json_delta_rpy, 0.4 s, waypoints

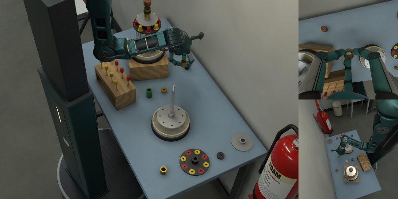R 364 -135 217, 19 -6 -98, -77 -62 -11, 20, tips 0 -18 152, 18 10 152, -14 8 152. Base. Camera -500 -1004 1503, 38 49 -79, 79 -61 1

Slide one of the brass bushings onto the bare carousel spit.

{"arm": {"position": {"x": -111.7, "y": -85.9, "z": 82.0}, "rotation": {"roll": -1.3, "pitch": -1.7, "yaw": -28.2}, "grip": 0.05, "thumb": {"thumb_x": 0.0, "thumb_y": 11.1, "thumb_z": -5.0}, "index": {"index_x": -16.3, "index_y": -10.4, "index_z": -8.8}, "middle": {"middle_x": 13.9, "middle_y": -7.5, "middle_z": -7.4}}}
